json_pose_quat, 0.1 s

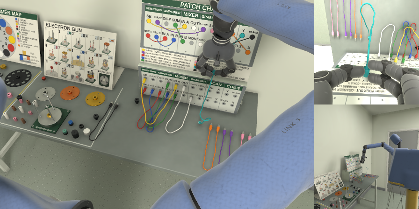R 813 -305 1164, 16 0 -99, 0 100 0, 5, tips 0 -15 159, 15 11 160, -15 13 161. Base. Camera 24 -310 1843, 63 19 -75, 29 -96 0
{"arm": {"position": [0.813, -0.305, 1.164], "rotation": [0.081, 0.002, 0.997, 0.001], "gripper": 0.005, "thumb": [0.000, -0.015, 0.159], "index": [0.015, 0.011, 0.160], "middle": [-0.015, 0.013, 0.161]}, "base": [0.000, 0.000, 0.000]}

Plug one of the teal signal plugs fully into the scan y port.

{"arm": {"position": [0.834, -0.302, 1.216], "rotation": [0.083, -0.003, 0.997, -0.001], "gripper": 0.000, "thumb": [0.000, -0.010, 0.156], "index": [0.015, 0.009, 0.159], "middle": [-0.015, 0.007, 0.158]}}
